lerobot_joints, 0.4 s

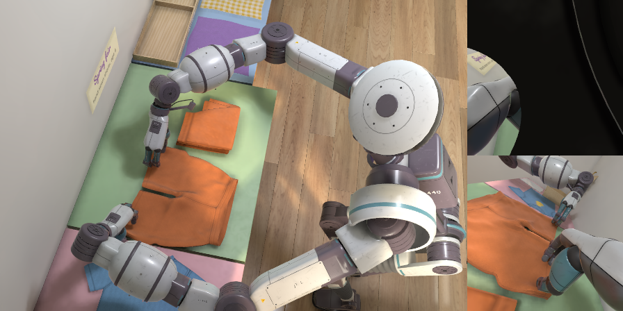R joints 114 35 -82 82 107 -59 -43, 832 -37 792, 0 5 -100, 15 99 5, 40, tips 22 28 153, 30 89 155, 6 88 155. L joints 97 34 -41 62 98 -96 -75, 858 257 796, -3 -12 -99, 11 99 -13, 45, tips 21 -25 153, 30 -91 155, 6 -91 155. Torso joints 284. Base. Camera 481 874 2389, 5 -52 -85, -98 -19 6
{"right_j1.pos": 114.3, "right_j2.pos": 35.2, "right_j3.pos": -81.7, "right_j4.pos": 81.6, "right_j5.pos": 106.7, "right_j6.pos": -58.6, "right_j7.pos": -43.1, "right_grip.pos": 34, "right_thumb_x.pos": 21.6, "right_thumb_y.pos": 27.8, "right_thumb_z.pos": 153.1, "right_index_x.pos": 29.9, "right_index_y.pos": 88.6, "right_index_z.pos": 154.8, "right_middle_x.pos": 6.0, "right_middle_y.pos": 88.1, "right_middle_z.pos": 154.6, "left_j1.pos": 97.0, "left_j2.pos": 34.4, "left_j3.pos": -41.0, "left_j4.pos": 62.0, "left_j5.pos": 97.8, "left_j6.pos": -96.0, "left_j7.pos": -75.5, "left_grip.pos": 38, "left_thumb_x.pos": 20.8, "left_thumb_y.pos": -25.4, "left_thumb_z.pos": 153.3, "left_index_x.pos": 29.9, "left_index_y.pos": -90.8, "left_index_z.pos": 154.8, "left_middle_x.pos": 5.7, "left_middle_y.pos": -91.3, "left_middle_z.pos": 154.9, "t1.pos": 284.3, "forward.pos": 0.0, "left.pos": 0.0, "turn_left.pos": 0.0}

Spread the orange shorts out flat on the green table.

{"right_j1.pos": 113.6, "right_j2.pos": 35.2, "right_j3.pos": -81.6, "right_j4.pos": 81.6, "right_j5.pos": 106.3, "right_j6.pos": -58.2, "right_j7.pos": -43.4, "right_grip.pos": 34, "right_thumb_x.pos": 21.4, "right_thumb_y.pos": 27.7, "right_thumb_z.pos": 153.1, "right_index_x.pos": 30.0, "right_index_y.pos": 87.9, "right_index_z.pos": 154.7, "right_middle_x.pos": 6.0, "right_middle_y.pos": 88.1, "right_middle_z.pos": 154.6, "left_j1.pos": 96.5, "left_j2.pos": 34.4, "left_j3.pos": -40.9, "left_j4.pos": 61.9, "left_j5.pos": 97.5, "left_j6.pos": -95.6, "left_j7.pos": -76.0, "left_grip.pos": 38, "left_thumb_x.pos": 21.0, "left_thumb_y.pos": -25.5, "left_thumb_z.pos": 153.3, "left_index_x.pos": 29.8, "left_index_y.pos": -90.9, "left_index_z.pos": 154.8, "left_middle_x.pos": 5.7, "left_middle_y.pos": -91.4, "left_middle_z.pos": 154.9, "t1.pos": 284.1, "forward.pos": -0.1, "left.pos": 0.0, "turn_left.pos": 0.0}
